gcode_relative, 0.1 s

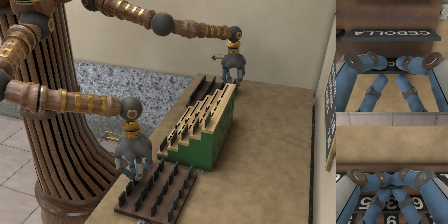R 578 -497 55, 0 0 -100, 76 65 0, 7, tips 0 -14 177, 13 -2 177, -1 14 177, -14 2 177. L 829 357 61, 7 -1 -100, -64 77 -5, 28, tips 0 24 179, 24 0 179, 0 -24 179, -24 0 179. Base. Camera 972 -1360 880, -25 82 -51, 96 29 -1

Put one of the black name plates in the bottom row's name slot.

T1 G91 G1 X0.1 Y-0.2 Z5.3 A0.0 B0.0 C0.0 S0.0
